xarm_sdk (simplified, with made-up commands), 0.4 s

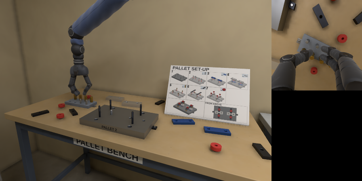R 783 -97 949, 0 1 -100, -10 99 1, 22, tips 0 -23 177, 15 22 178, -15 21 178. Base. Camera -188 -543 1239, 96 10 -26, 10 -99 1
arm.set_servo_cartesian([783.1, -96.6, 949.4, 179.7, -0.1, -174.1])
arm.set_gripper_position(121)
arm.move_thumb(0.0, -22.7, 176.5)
arm.move_index(15.2, 22.0, 178.0)
arm.move_middle(-15.2, 21.2, 177.9)
base.move(0.0, 0.0, 0.0)

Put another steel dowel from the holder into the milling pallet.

arm.set_servo_cartesian([781.9, -96.8, 933.1, 179.7, -0.1, -174.1])
arm.set_gripper_position(122)
arm.move_thumb(0.0, -22.5, 176.4)
arm.move_index(15.2, 22.1, 178.0)
arm.move_middle(-15.2, 21.5, 178.0)
